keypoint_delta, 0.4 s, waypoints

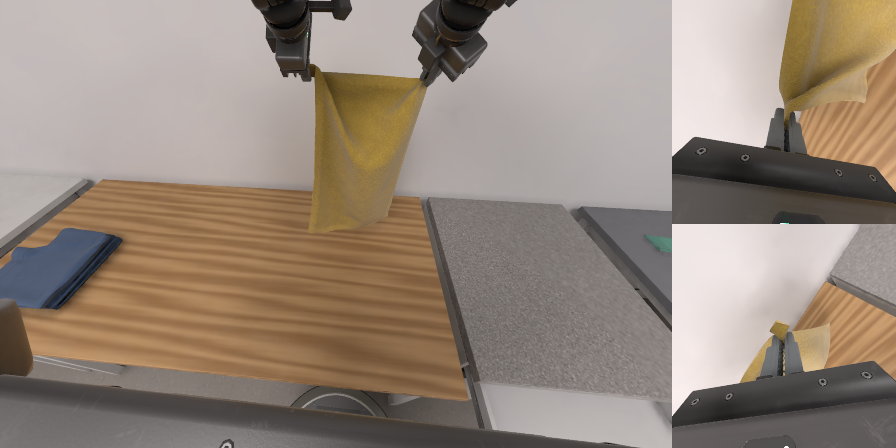R 191 141 537, 8 73 68, 63 49 -60, 4. L -64 141 564, 8 72 69, -8 69 -72, 3. Base. Head 5 48. Camera 828, 0 74 67, 100 0 0

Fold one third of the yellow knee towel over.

R503507517501488508496485515 L501507518502485515501490507 B500500500 E501500
